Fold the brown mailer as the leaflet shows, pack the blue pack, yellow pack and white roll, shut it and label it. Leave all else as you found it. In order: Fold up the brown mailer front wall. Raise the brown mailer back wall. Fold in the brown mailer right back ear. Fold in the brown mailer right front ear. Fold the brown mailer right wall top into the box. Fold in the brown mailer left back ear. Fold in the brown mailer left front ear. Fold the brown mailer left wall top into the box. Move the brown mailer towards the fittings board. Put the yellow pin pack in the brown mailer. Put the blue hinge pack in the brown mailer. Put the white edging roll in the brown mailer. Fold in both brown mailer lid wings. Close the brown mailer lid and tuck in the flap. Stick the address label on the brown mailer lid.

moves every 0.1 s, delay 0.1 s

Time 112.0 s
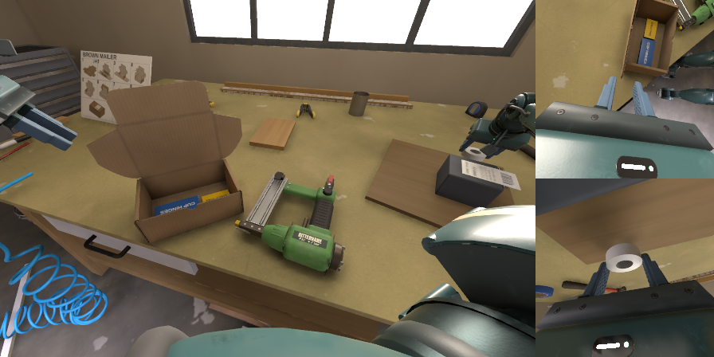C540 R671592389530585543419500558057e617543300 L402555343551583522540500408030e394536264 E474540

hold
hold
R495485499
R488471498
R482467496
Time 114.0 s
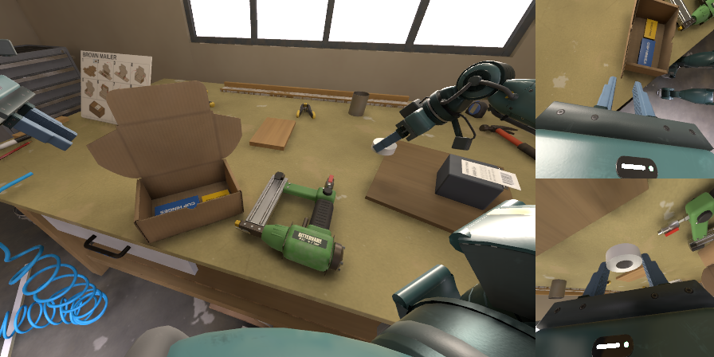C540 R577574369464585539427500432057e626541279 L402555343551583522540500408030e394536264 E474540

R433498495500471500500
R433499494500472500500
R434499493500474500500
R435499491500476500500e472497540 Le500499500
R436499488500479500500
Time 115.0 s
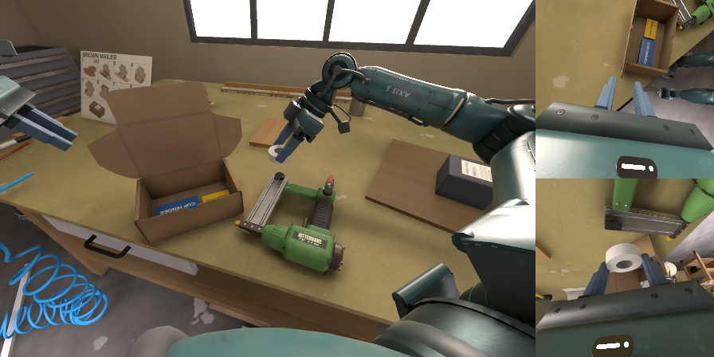C540 R505574358447585496506500400057e597540320 L402555343551583522540500408030e394536263 E474540

R438501478500487500500
R439501479501488501500
R440502480500490501500
R442503482500491500500
R444505484500493500500
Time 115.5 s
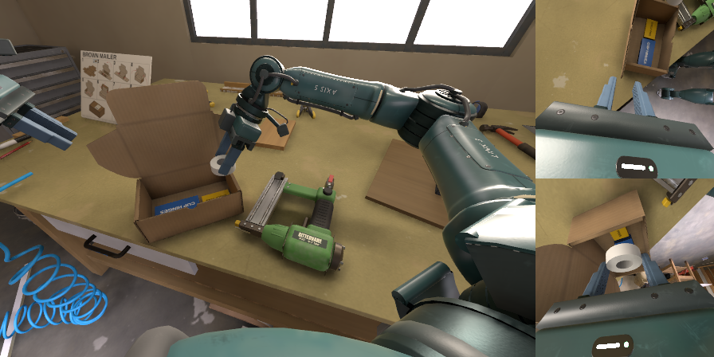C540 R471575347449585484530500405057e570539333 L402554343551583522540500408030e394536264 E474540

R447508485500494500500
R457514488500496501500
R468520491501498500500
R481526495503499496500
R491529497505500490500
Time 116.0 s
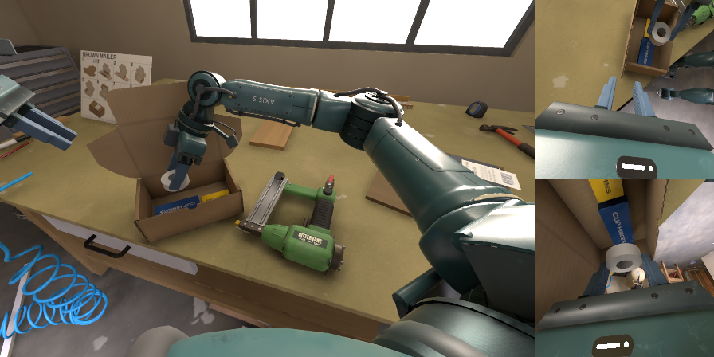C540 R446581339452585479539500408057e546541335 L402554343551583522540500408030e394536264 E474540

R498528500508500482500
R501525501510500476500e460482491
R501523501511500476500e459484488
R500521501510501480500
R500516500506501486500
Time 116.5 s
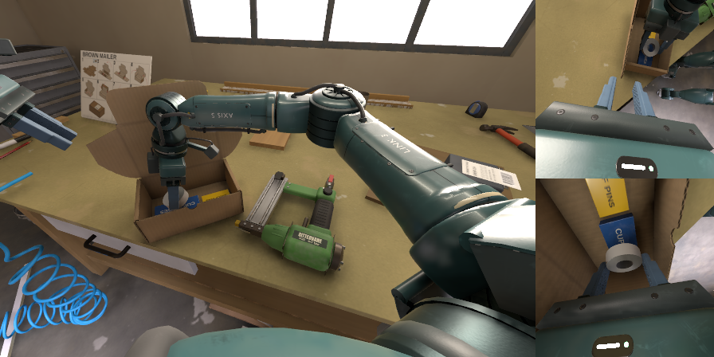C540 R444595339483598492540500408057e528536331 L402554343551583522540500408030e394536264 E474540

R500510500503500492515
hold
R500503500
hold
hold
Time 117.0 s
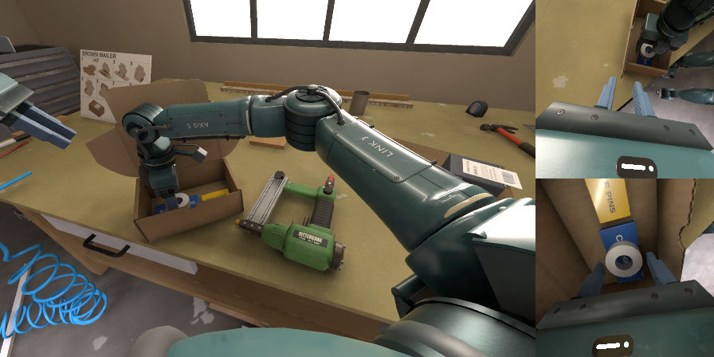C540 R444600338497600498539500408073e520536328 L402554343551583522540500408030e394535264 E474540

hold
hold
hold
R501500499
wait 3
R500488500
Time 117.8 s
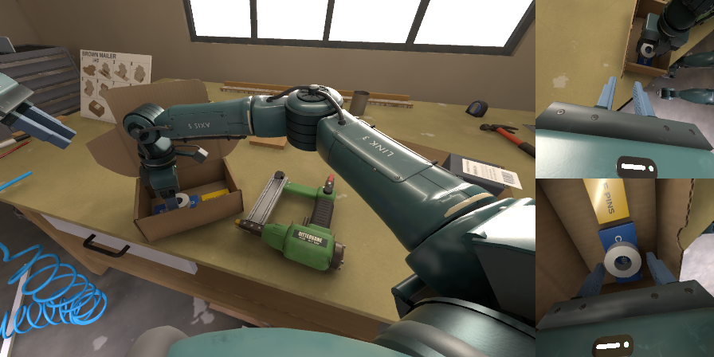C540 R444600338496600498540500408073e521536328 L402554343551583522540500408030e394535264 E474540

R500474500
R501461500
R503455501500500500495
R510459503500500501500
R519467505499500503490
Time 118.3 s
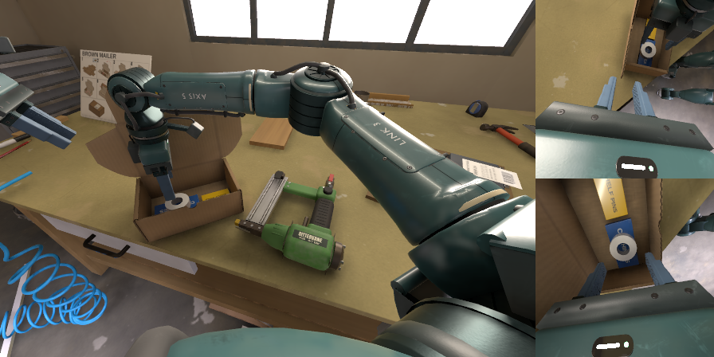C540 R445582339496600498539500408068e522529328 L402554343551583522540500408030e394535264 E474540

R536474510497500506500
R553476516496500509491
R565478520494500512500
R568478521493500514492
R563477521493499514500
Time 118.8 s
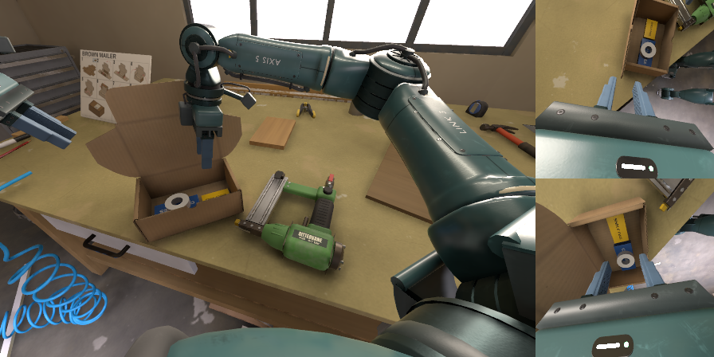C540 R470568346480598492539500408046e549525333 L402554343551583522540500408030e394535264 E474540

R554475523494499513492e557506491
R542470532494500513500
R530466542494500513495
R513474545496500509500
R496485544498500505500
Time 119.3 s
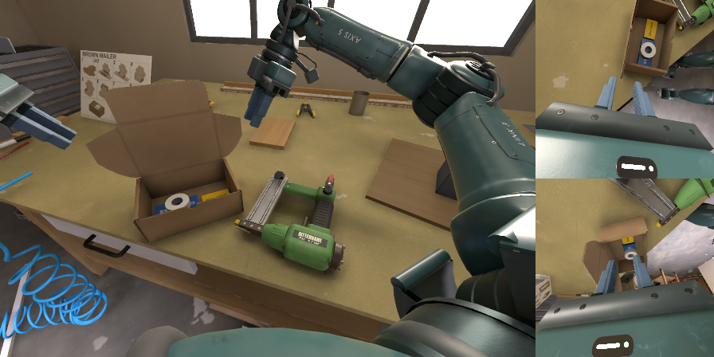C540 R493554361458589482540500408030e575528330 L402554343551583522540500408030e394536264 E474540

R481493540499500502500
R476498535
R483501521
R493502507
hold
